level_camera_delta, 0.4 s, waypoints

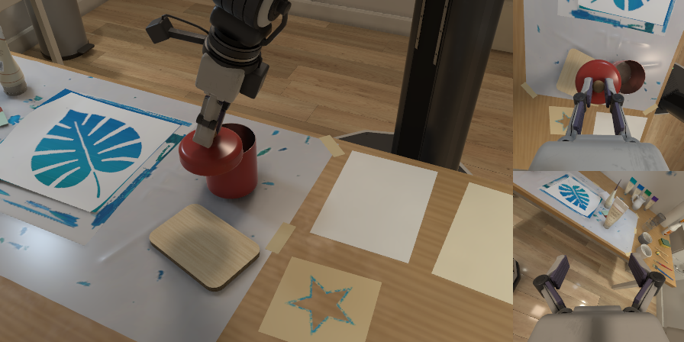R -348 360 1309, -26 46 -85, -91 -42 5, 96. L -82 437 587, -31 94 12, 32 -1 95, 20. Camera 1364, -3 66 75, 100 4 0

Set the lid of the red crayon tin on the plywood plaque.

R500500500 L484556444498463500495
